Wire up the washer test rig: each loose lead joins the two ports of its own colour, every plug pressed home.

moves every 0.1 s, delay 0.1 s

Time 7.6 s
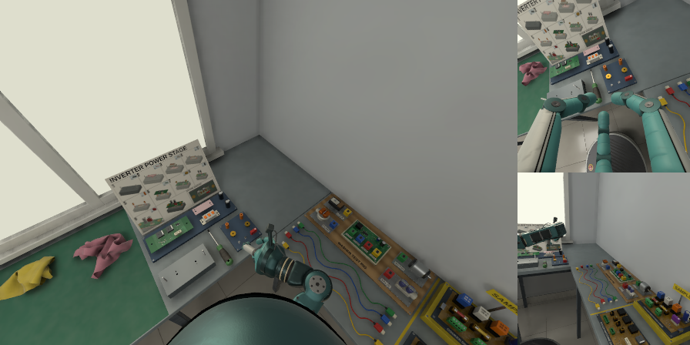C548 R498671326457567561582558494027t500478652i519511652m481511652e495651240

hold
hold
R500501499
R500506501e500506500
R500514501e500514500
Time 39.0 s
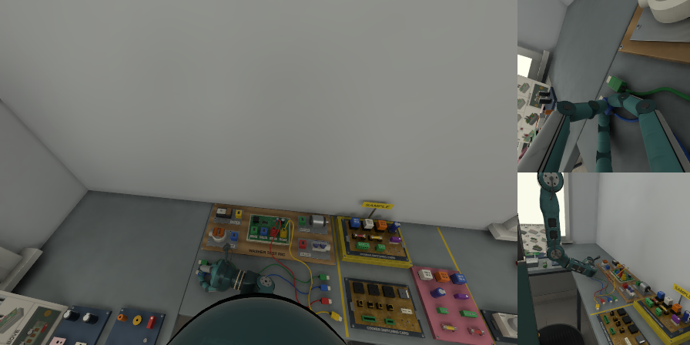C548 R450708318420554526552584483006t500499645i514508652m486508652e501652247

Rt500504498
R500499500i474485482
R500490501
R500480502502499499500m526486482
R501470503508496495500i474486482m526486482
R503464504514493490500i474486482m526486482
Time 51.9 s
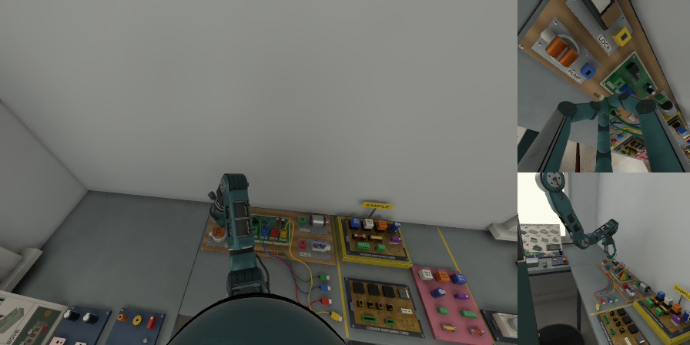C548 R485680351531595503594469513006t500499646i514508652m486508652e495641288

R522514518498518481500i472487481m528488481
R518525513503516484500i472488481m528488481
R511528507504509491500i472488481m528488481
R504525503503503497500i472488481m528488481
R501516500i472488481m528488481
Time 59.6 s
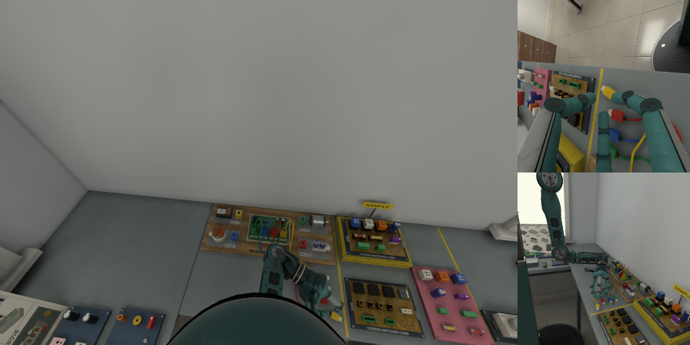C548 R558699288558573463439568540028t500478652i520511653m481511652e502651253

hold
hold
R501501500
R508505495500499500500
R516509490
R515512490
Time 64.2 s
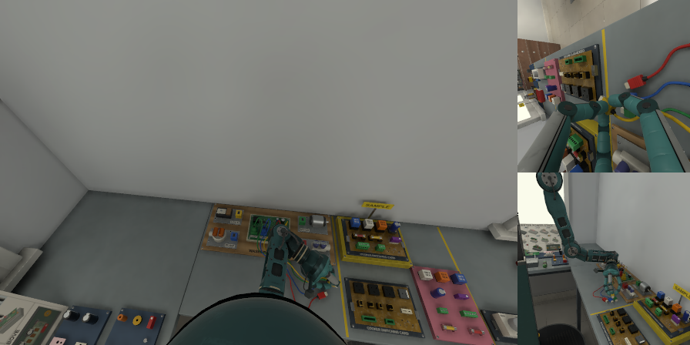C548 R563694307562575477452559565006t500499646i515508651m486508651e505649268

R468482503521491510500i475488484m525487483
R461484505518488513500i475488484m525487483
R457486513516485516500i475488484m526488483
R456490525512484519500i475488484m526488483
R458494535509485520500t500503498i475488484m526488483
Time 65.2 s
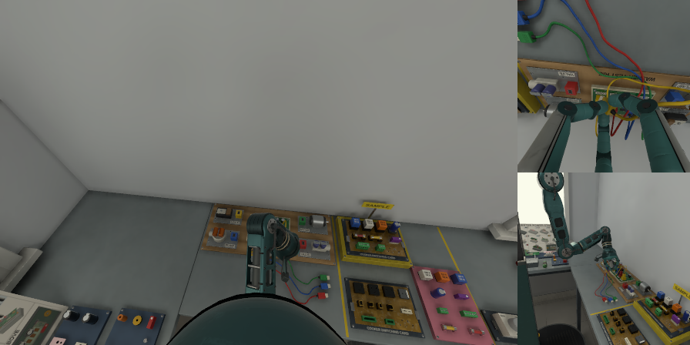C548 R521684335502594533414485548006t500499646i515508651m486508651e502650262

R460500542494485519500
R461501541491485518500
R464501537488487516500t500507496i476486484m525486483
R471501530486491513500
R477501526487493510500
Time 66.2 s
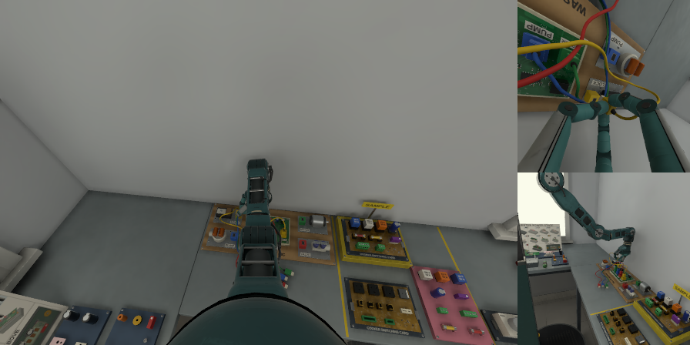C548 R486688371446584498417448521006t500499646i515508651m486508652e502624310

R498512513501500501500
R500506506
R500502501
hold
hold
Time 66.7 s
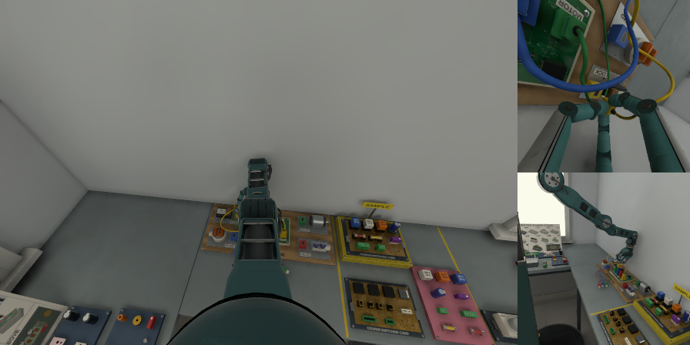C548 R484692378443582499419444517006t500499646i515508651m486508652e502613319

hold
hold
R501497499
R502492498501501499500
R503489497502501499500
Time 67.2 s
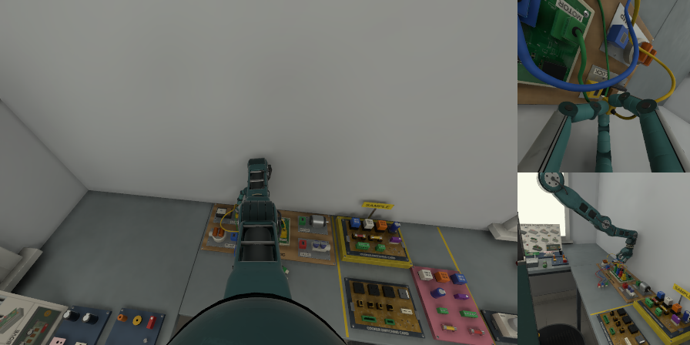C548 R484691377444583500419445517006t500499646i515508651m486508652e502614318

R502488496503501500500
R502488496503501500500
R502487496504500500500
R502485496505500500500
R502483495506500499500
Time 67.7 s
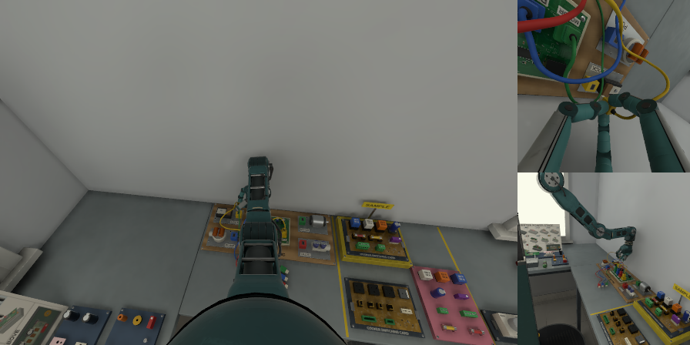C548 R485685376445583506418445515006t500499646i515508651m486508652e502624310

R501482495506500499500
R500481494507499499500
R500479494508499499500
R500477494509499499500
R500475493509499500500
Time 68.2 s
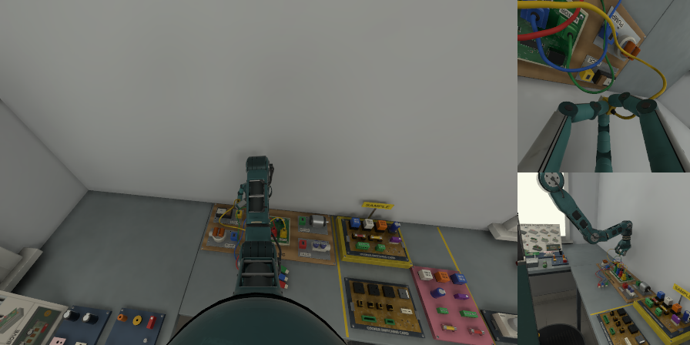C548 R486674373447583517417445507006t500499646i515508651m486508652e501632301

R500473492509499500500
R500474493508499499500
R499478494506499499500
R499487497
hold
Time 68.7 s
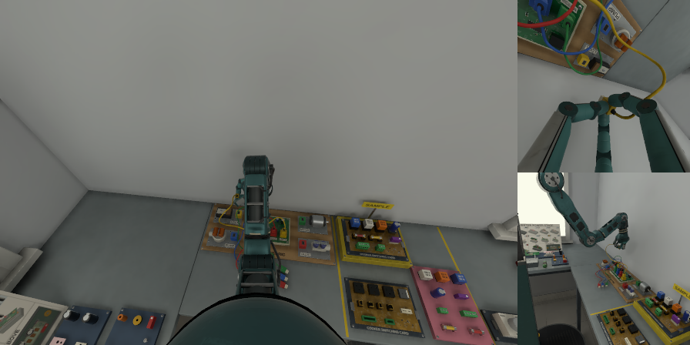C548 R486661370448581528416446498006t500499646i515508651m486508652e501637295

hold
R500500500
hold
hold
R495507505498499501500
R491515510495498501500
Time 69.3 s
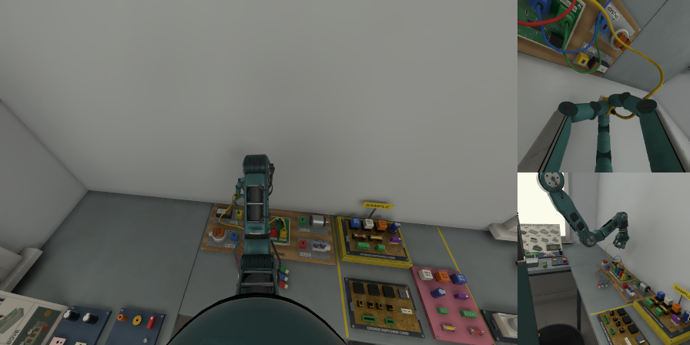C548 R485661370448581528416446498006t500499646i515508651m486508652e501637296

R489522512492498501500
R490527513490499501500
R495531512489500501500
R499531510489501501500
R503530506490502500500
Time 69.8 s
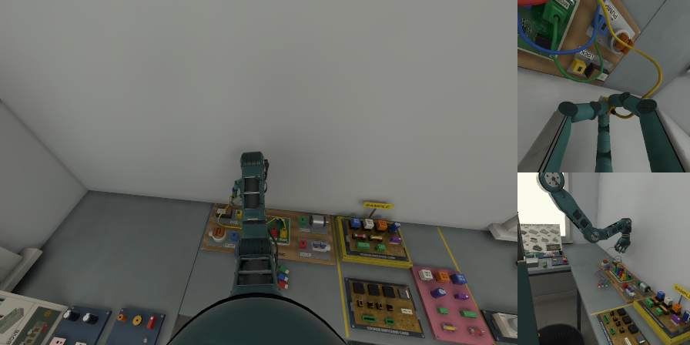C548 R481673375445582514417444504006t500499646i515508651m486508652e500630304

R506528504491502500500
R507524502494502500500
R506519501
R503511500
hold
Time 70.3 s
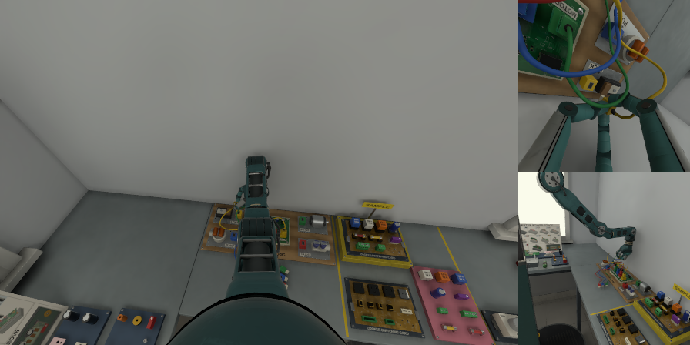C548 R483687377444583504418444514006t500499646i515508651m486508652e501622311

R500500499500500500500
hold
Rt500510494i472484481m528484480
R501502500t500511492i470483478m530483477
R500505500499500499500t500512492m531482477
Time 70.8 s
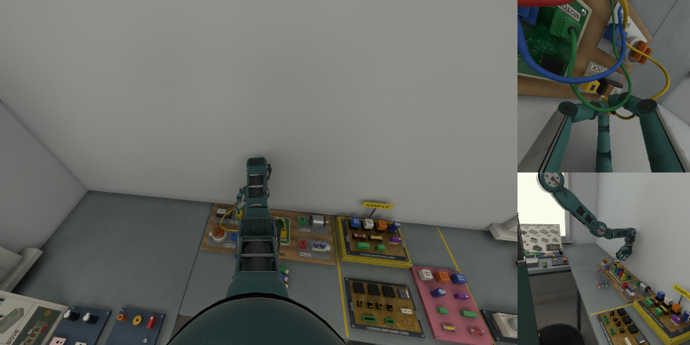C548 R483688377444583504418444514006t500500646i515508651m486508652e501622312

R500506501
R500505501500500498500
R500505500m531482476
R500505500
R500506500
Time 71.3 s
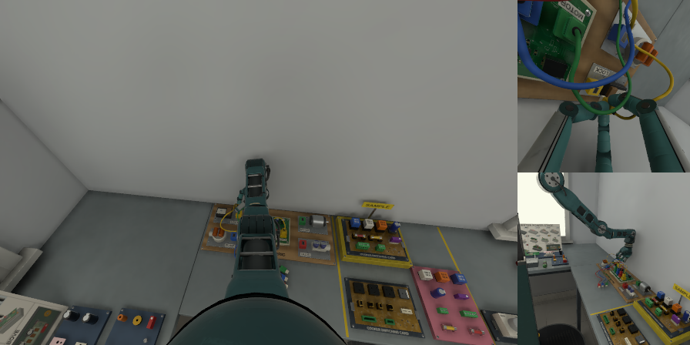C548 R484691377446584504417446514005t500500646i514508651m486508652e501621313

R500505500
R500506500
R500506500
R500505500
R500505500
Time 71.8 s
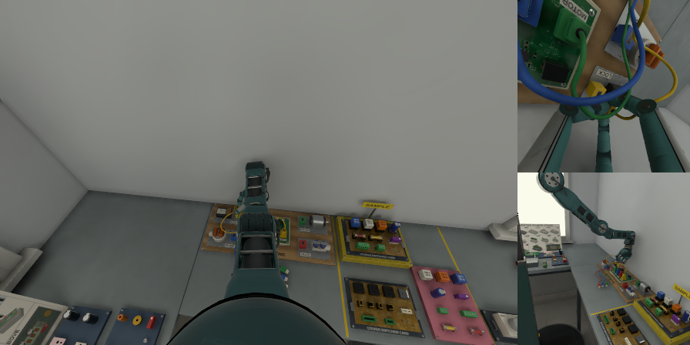C548 R484694377446584504417446514005t500500646i514508651m486508652e501620314

R500505500
R500505500
R500505500
R499505500
R499505500
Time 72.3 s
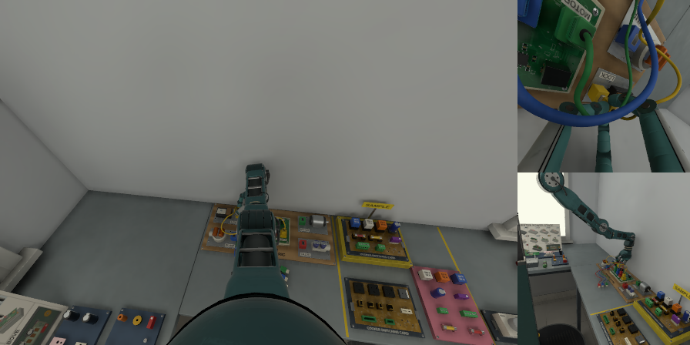C548 R484697377446584504417446514005t500500646i514508651m486508652e501618315

R499506500
R499507499
R499508499
R498510499
R498511498
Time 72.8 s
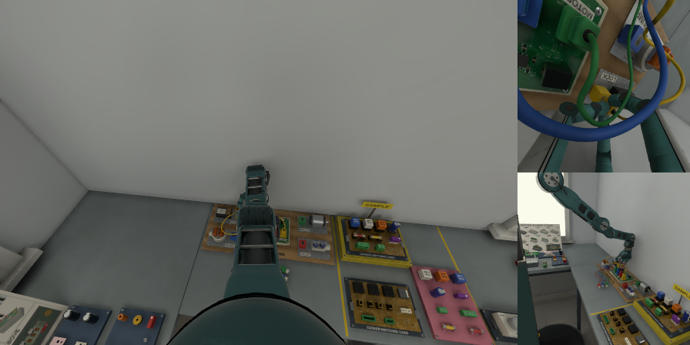C548 R484698378446584504417446514006t500501645i514508651m486508652e500616317

R497511497
R497510497
hold
hold
R498504498t500510493
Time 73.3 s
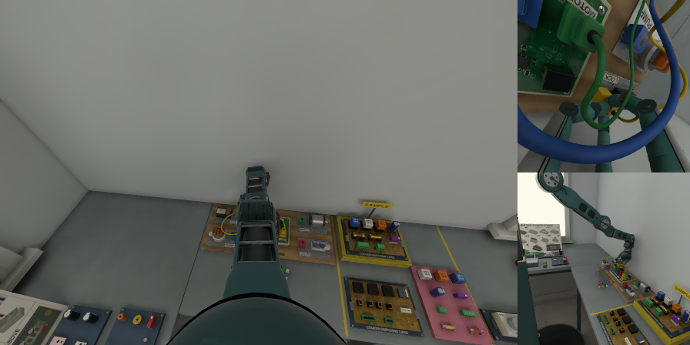C548 R483699379446584505417446514006t500501645i514508651m486508652e500614319

R498500500t500505497i475486484m526485482
R498499500t500492503i489494494m511494493
R497498500t500480507i502501501m497501500
R497494501t500478507i505503502m494503501
R497488501t500483505i506503502m495503501
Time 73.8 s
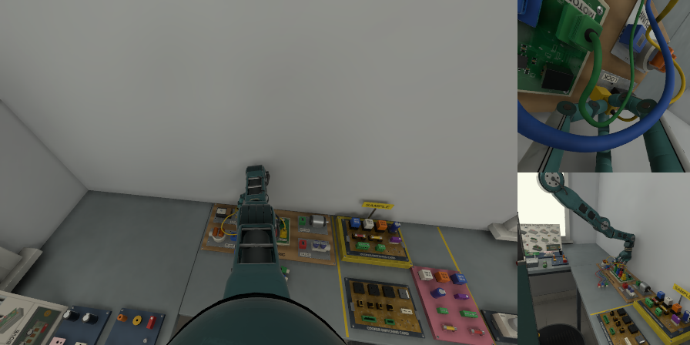C548 R483699377446584503417446514011t500493648i515509651m485509652e500616317

R498483500t500493501i505503501m496502500
R499480499i502501500m499501500
R499473495499500499500
R499465490499500497500t500501500i499499500
R498457486499501494500
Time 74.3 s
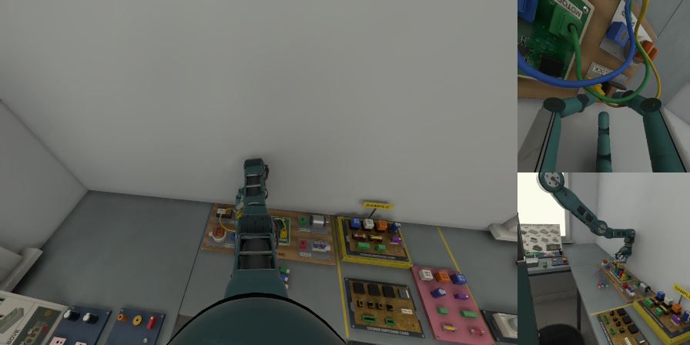C548 R483689377447585503416447515030t500477652i520512653m480511652e500622312

R498454485500502492500
R499464487507501494500
R500476491515500496500
R500479491519500497500
R501474489521500496500
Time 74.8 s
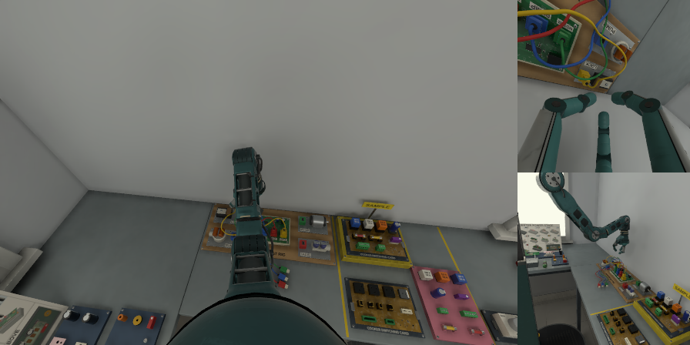C548 R483669371457589514411455511028t500478652i519511653m480511652e497631302

R503467486523501495500
R507464483523503494500
R519474474518507491500
R530490466512510489500
R532501458507510489500
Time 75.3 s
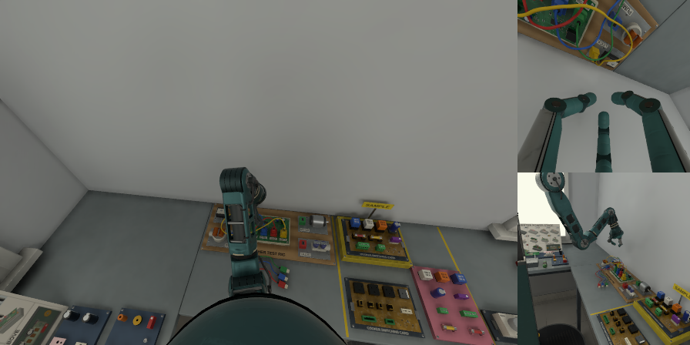C548 R487653363469581549407464500028t500478652i519511653m480511652e496643284

R530506452504509488500
R527509449501508487500
R525511449499508486500
R526515452496508485500
R527520455492507484500
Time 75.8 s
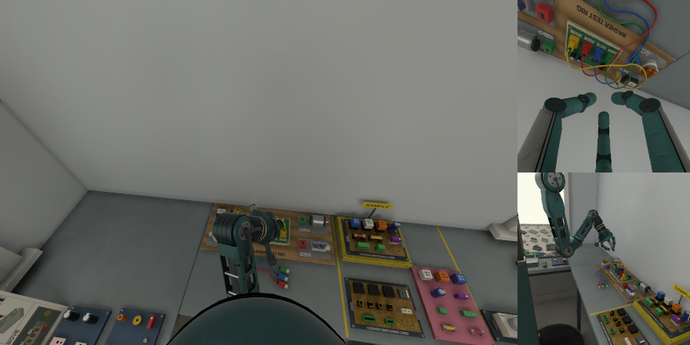C548 R503656337496581558402486514028t500478652i519511653m480511652e498651259

R526528460488506482500
R522535467484504481500
R515539474481501480500
R509541481480499480500
R504541485480497481500
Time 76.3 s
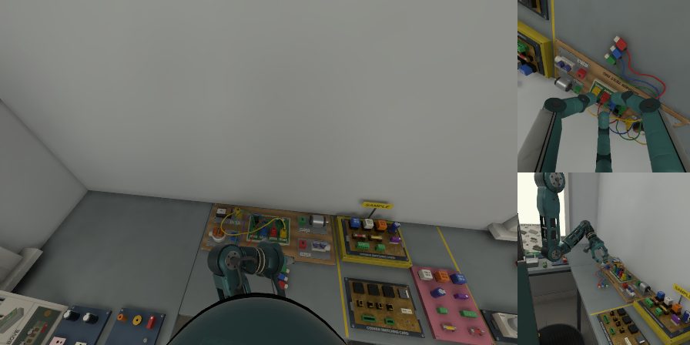C548 R516672317529588537405522521028t500478652i519511653m480511652e503651242

R501540488480494481500
R500537490481491482500
R500534490483489483500
R499530491488491488500
R499526493493495494500
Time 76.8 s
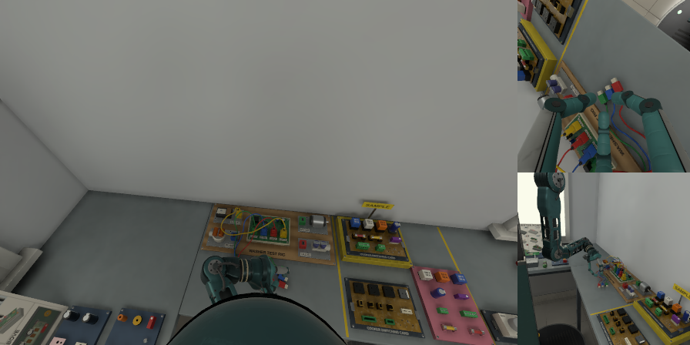C548 R518692309557581512419558495028t500478652i519511653m480511652e503652244

R500515497
R500505499
R500500500500500501500
hold
R500501500500500501500
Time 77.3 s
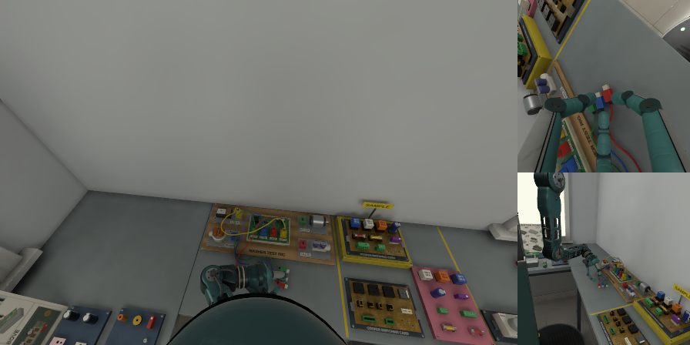C548 R517699307561579510422562488028t500478652i519511653m480511652e503652244

R503508504499502505500
R506514507499503508500
R505515506499502506500
R502513502
R500509498
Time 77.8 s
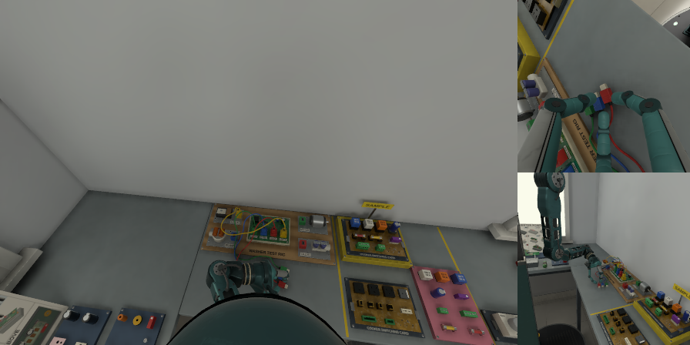C548 R519704309554584507417555489028t500478652i519511653m480511652e502652245

R500505496
R501502493
R501501490
R499500488
R498500488
